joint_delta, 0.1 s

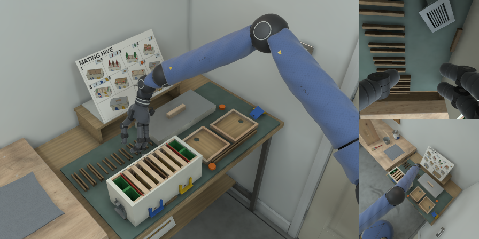R joints 0 117 -54 77 -3 48 3, 499 -1024 134, 45 20 -87, -26 96 9, 55, tips 0 -39 176, 15 38 178, -15 38 178. Torso joints 624. Base. Camera 818 -18 1189, -36 -65 -66, -87 49 -1

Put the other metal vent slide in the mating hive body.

R476482488467534567430499t500500500i500500500m500500500 B500500500
